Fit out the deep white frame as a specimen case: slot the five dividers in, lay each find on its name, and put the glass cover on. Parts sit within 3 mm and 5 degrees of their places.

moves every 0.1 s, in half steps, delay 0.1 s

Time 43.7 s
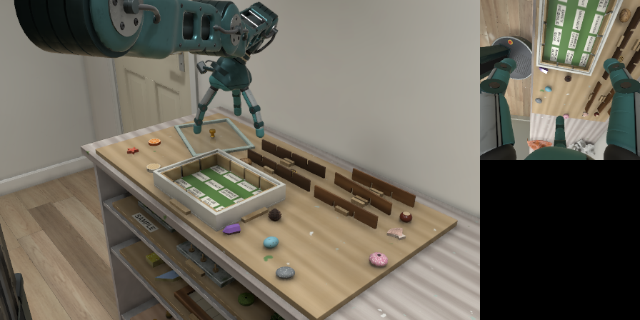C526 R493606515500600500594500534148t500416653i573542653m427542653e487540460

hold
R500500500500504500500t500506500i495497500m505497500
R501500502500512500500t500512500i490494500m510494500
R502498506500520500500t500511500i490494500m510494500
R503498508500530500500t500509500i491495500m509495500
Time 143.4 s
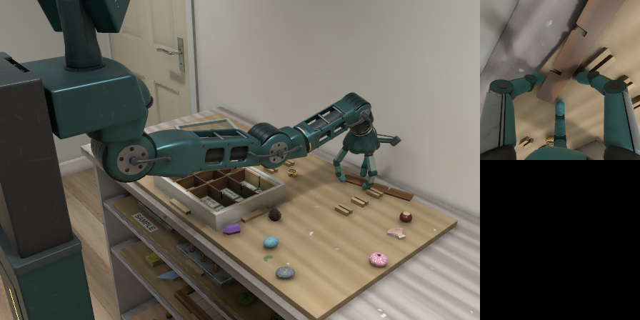C526 R582664550500600500439500421063t500460652i534520653m466520653e514616504

R500506500
R500506500
hold
hold
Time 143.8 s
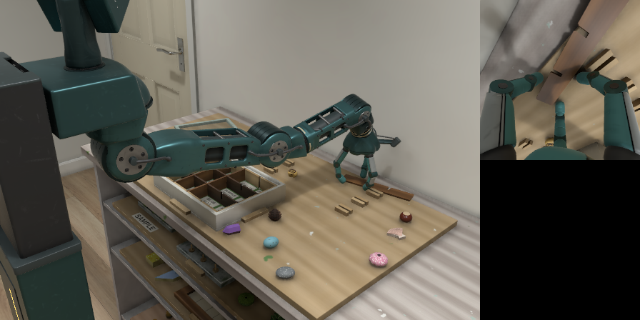C526 R582664550500600500439500421063t500460652i534520652m465520652e514615504

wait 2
Rt500505500i496498500m504498500
hold
Rt500505500
Rt500505500i496498500m504498500
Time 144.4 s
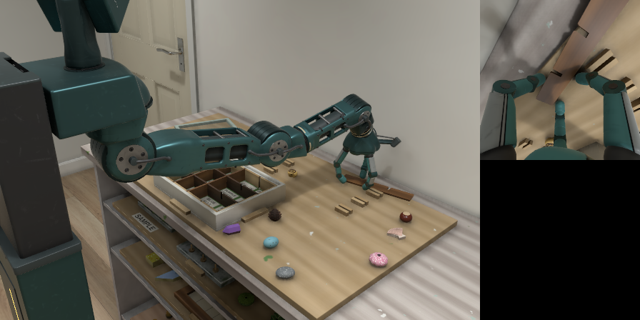C526 R582664550500600500439500421057t500464652i532519652m467519652e514615504

Rt500505500i496498500m504498500
Rt500505500i496498500m504498500
Rt500505500i496498500m504498500
Rt500499500i496498500m504498500
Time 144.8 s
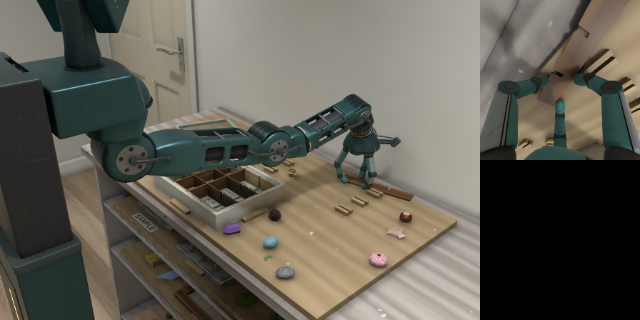C526 R582664550500600500439500421049t500470653i529517652m470517652e514615504

Rt500499500i496498500m504497500
Ri496497500m505497500
Ri496497500
Ri495497500m505497500
Ri495497500m505497500
Ri495497500m505497500
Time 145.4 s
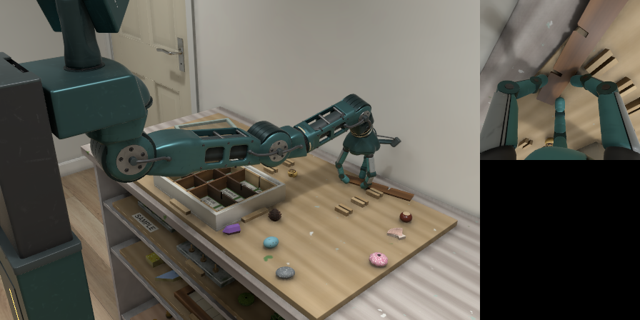C526 R582664550500600500439500421043t500468653i524514653m475515653e514615504

Ri495497500m505497500
Ri494497500m506497500
Ri494497499m506497499
Ri494496499m506496499
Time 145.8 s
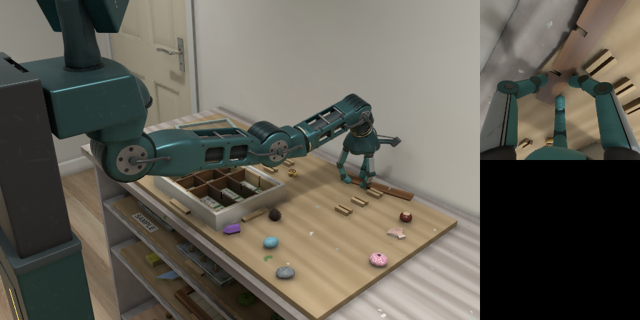C526 R582664550500600500439500421038t500468653i521512654m479512653e514615504

Ri494496499m506496499
Ri494496499
Ri494497499m506497499
Ri494496499m506497499
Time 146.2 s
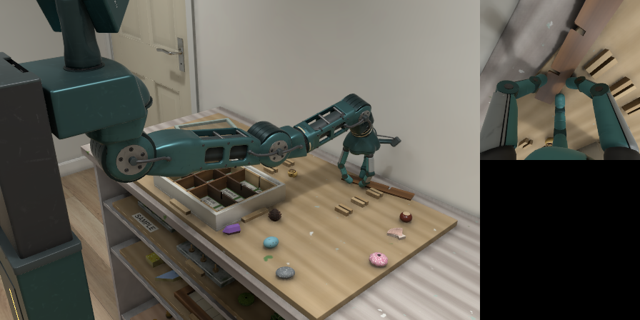C526 R582664550500600500439501421032t500467653i517510653m482510653e514615504

Ri499499499m506497499
Rm506497499
Rm506496499
Rm507496499
Rm507496499
Rm508496498
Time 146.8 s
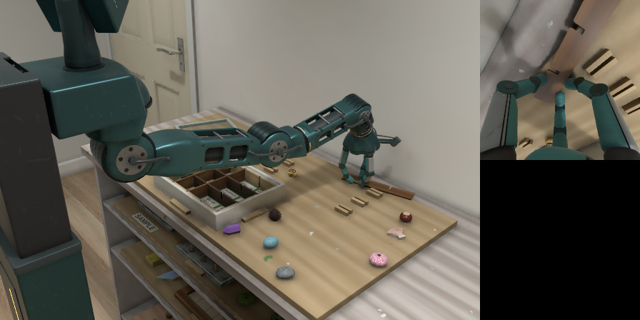C526 R582664550500600501439501421028t500467653i515509652m486508654e514615504

Rm508496498
Rt500501500m508496498
Ri499500500m504498498
Rt500505499i495497498m508496496
Rt500509497i491495495m511493492
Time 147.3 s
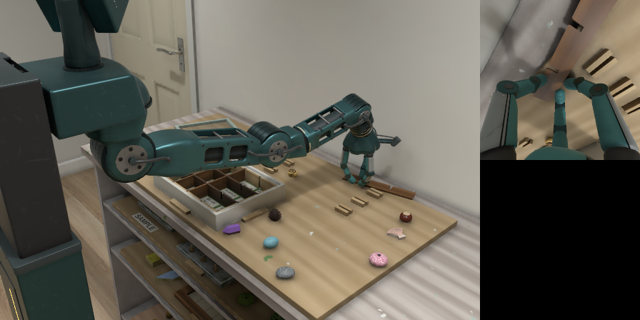C526 R582664550500600501439501421025t500467653i515509652m490506654e514615504

Rt500511496i490494494m514492491
Rt500511497i493496496
hold
Ri499499500
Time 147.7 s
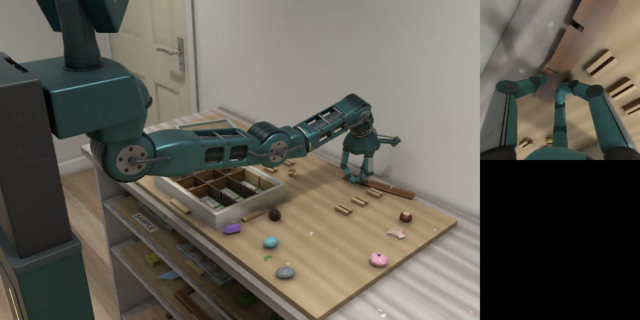C526 R582664550501600501439501421017t500467653i505503647m491505653e514615504

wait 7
R500506500
R500504500
R500502500
R499498498
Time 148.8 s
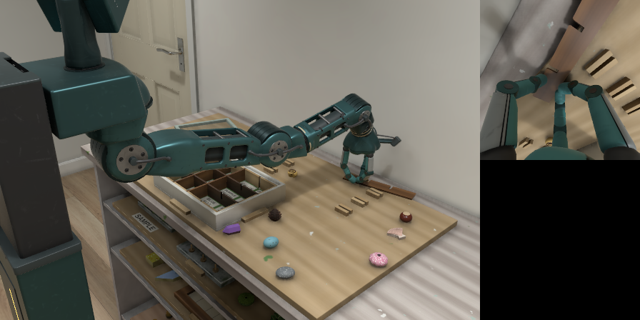C526 R582664550500600501439501421017t500467653i505503647m491505653e514615504

R499496498
R500494500
R498492501
R498492501
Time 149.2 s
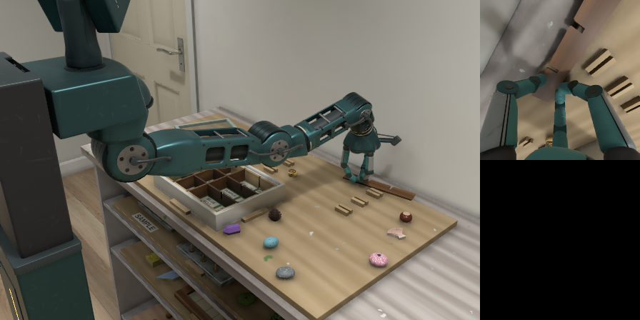C526 R582663550500600500439500421016t500466653i505503647m492505652e515615504

R500496500
hold
hold
R492500506
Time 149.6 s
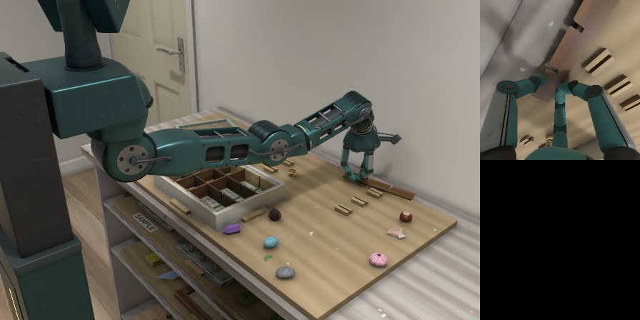C526 R582662550500600500439500421016t500466653i505503647m492505652e515614504

R481500511
R474502515
R472504516
R472502516
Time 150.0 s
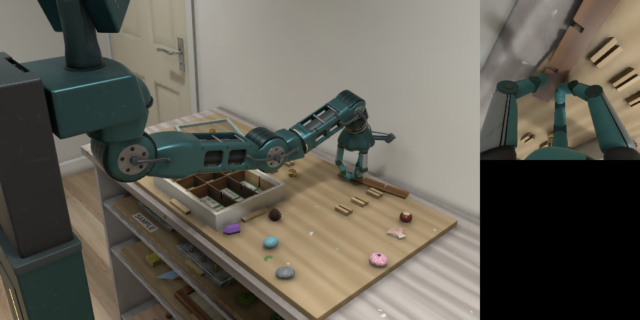C526 R578662553500600500439500421016t500466653i505503647m492505652e513619505

R471502515
R471500515
R471500515
R474500515
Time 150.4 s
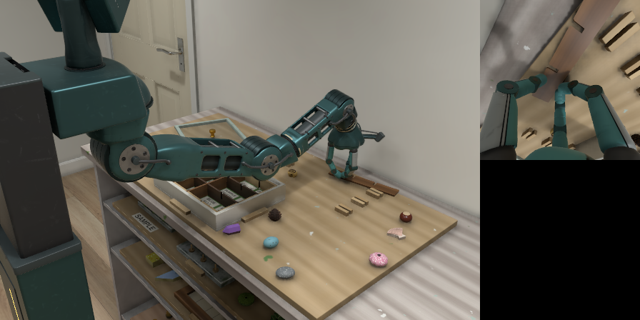C526 R572663556500600500439500421016t500466653i505503647m492505652e509625507

R474502515
R481504511
R487508506
R492506503
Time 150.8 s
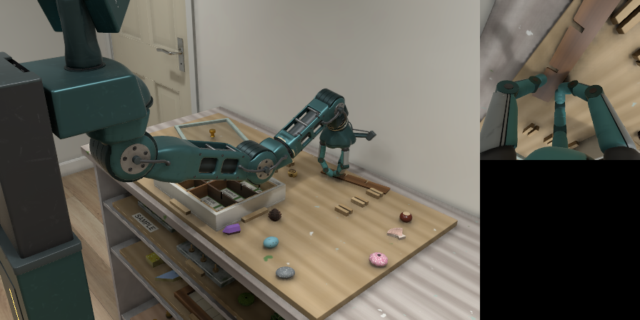C526 R567663559500600500439500421016t500466653i505503647m492505652e506629509

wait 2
Rm511494493
Rt500508497i507504502m503499496
Rt500500499i519511505m487508500
Rt500495499i526515504m476514500
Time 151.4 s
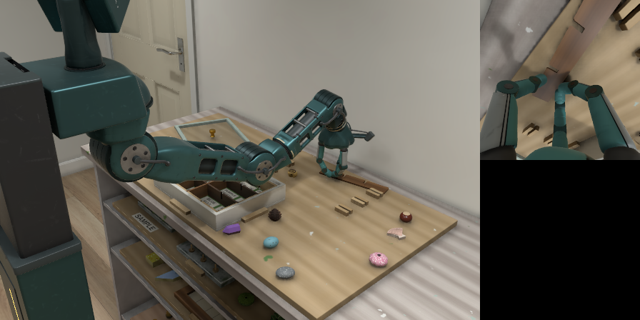C526 R566664559500600500439500421017t500466653i506504648m492505652e506630509

Rt500494500i522513503m475515501
Rt500493500m483510500
Rt500497500m493504500
Rt500499500
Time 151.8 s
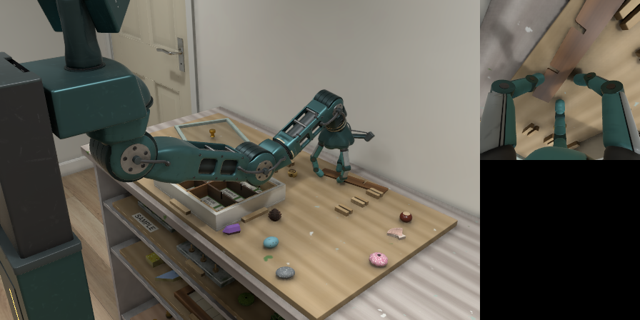C526 R566664559500600500439500421058t500461652i531518652m468518652e506630509

Rt500501500
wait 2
R500498500
R500496500
R500494500
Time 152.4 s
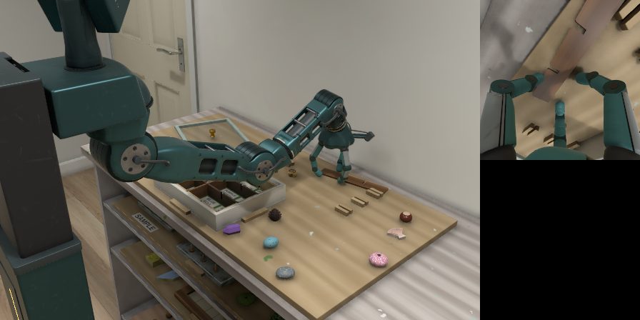C526 R566664559500600500439500421061t500461652i533519652m466520652e506630509

R500494500
R500494500
R502494499
R511496495
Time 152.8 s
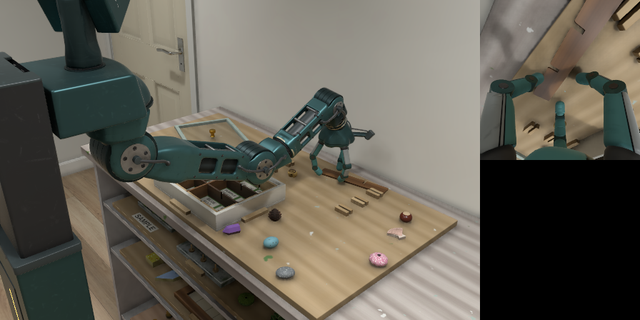C526 R566662559500600500439500421061t500461652i533519652m466520652e506629509

R521498488
R529500483500502500500
R535500481
R539500479500502500500
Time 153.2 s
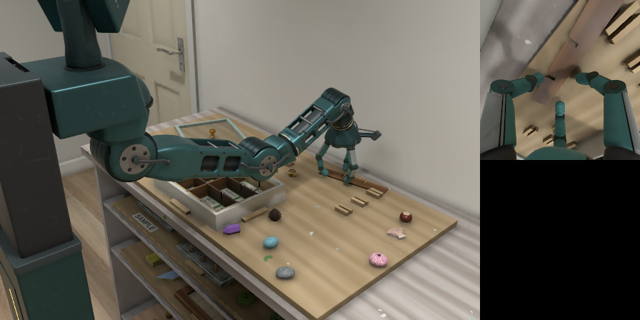C526 R571662556500600500438500421061t500461652i533519652m466520652e508626508

R535500481500502500500
R526502485
R516504492
R508504494
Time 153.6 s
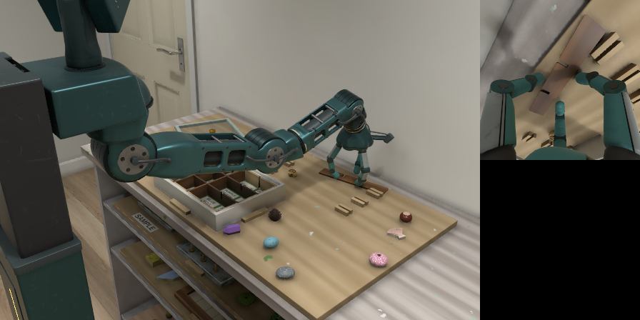C526 R578662552499600500438500422061t500461652i533519652m466520652e512620505

hold
R500500500
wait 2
R500504500500502500500
R499506498
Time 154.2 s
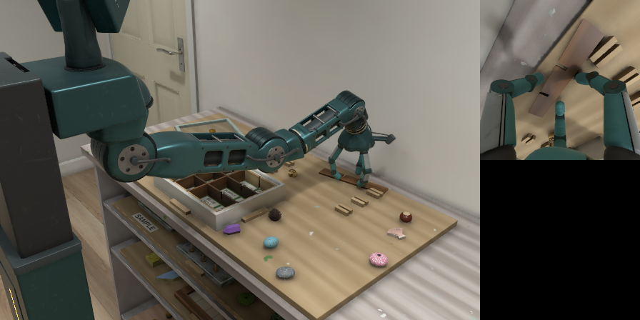C526 R579663552500600500438500422061t500461652i533519652m466520652e513619505

R497508499
R497508499500502500500
hold
hold
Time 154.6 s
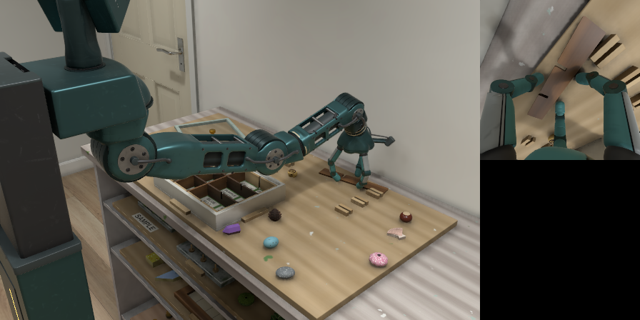C526 R578664552500600500436500423061t500461652i533519652m466520652e512621505

hold
Rt500505500i496498500m504498500
hold
Ri496498500m504498500
Rt500504500i496498500m504498500
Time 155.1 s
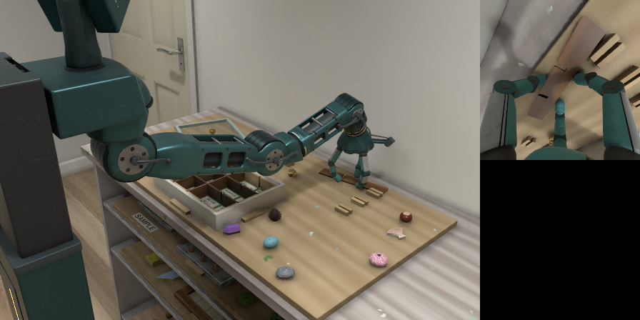C526 R578664552500600500436500423054t500465652i530518652m469518652e512621505

Rt500504500i496498500m504498500
Rt500504500i496498500m504498500
Rt500502500i496498500m504498500
Rt500499500i496498500m504498500
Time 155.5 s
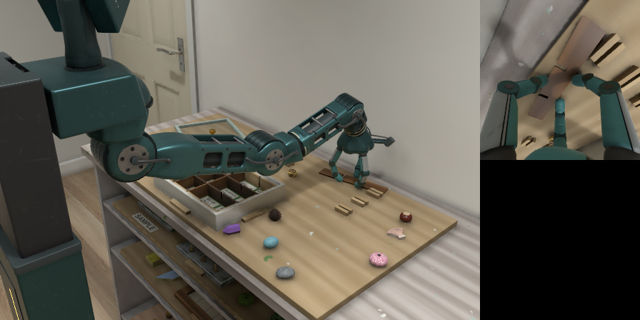C526 R578664552500600500436500423046t500469652i527515652m473516652e512621505

Ri496498500m504498500
Ri496498500m504498500
Ri496498500m504498500
Ri496497500m504498500
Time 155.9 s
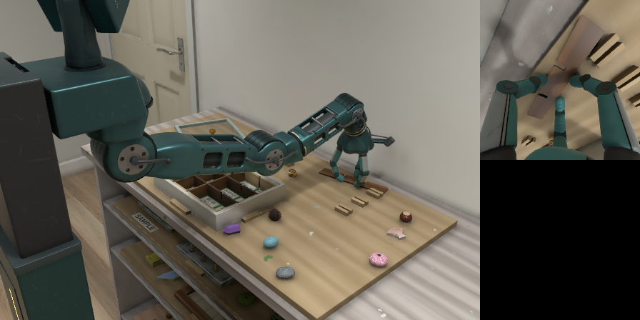C526 R578664552500600500436500423041t500467653i523513653m476514652e512621505

Ri495497500m504497500
Ri495497500m505497500
Ri495497500m505497500
Ri494497500m505497500
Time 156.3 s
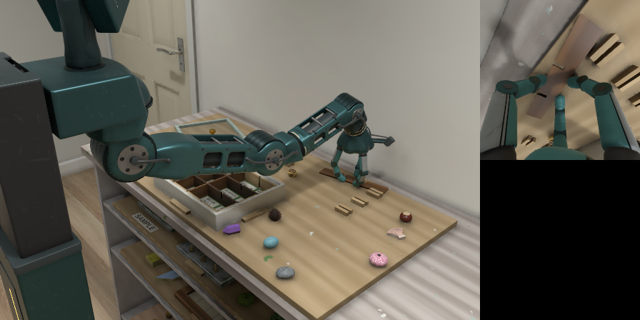C526 R578664552500600500436500423036t500467653i519511653m480512653e512621505

Ri494497499m506497499
Ri494496499m506497499
R500504500i494496499m505497499
Ri494497499m501500500
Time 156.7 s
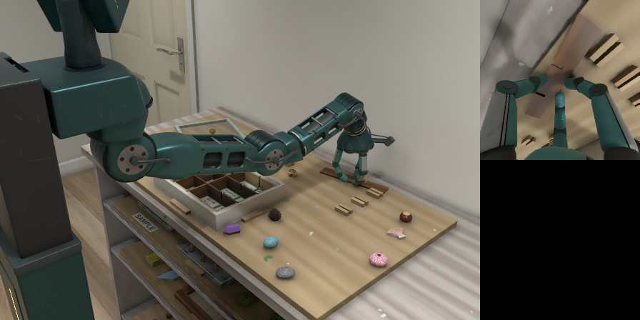C526 R578664552500600500436500423029t500467653i515509653m485509653e512621505

Ri494497499
Ri494496499
Ri494496499
Ri493496499
Ri493496499
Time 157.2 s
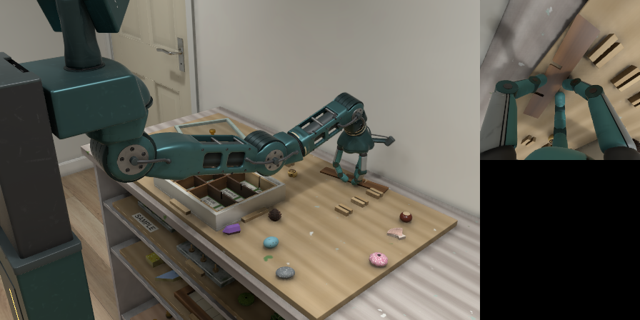C526 R578664551500600500436500423025t500467653i511506654m486508653e512621505

Rt500503499i495497497m504498498
Rt500506498i491495494m508495496
Rt500510497i488493491m511493494
hold
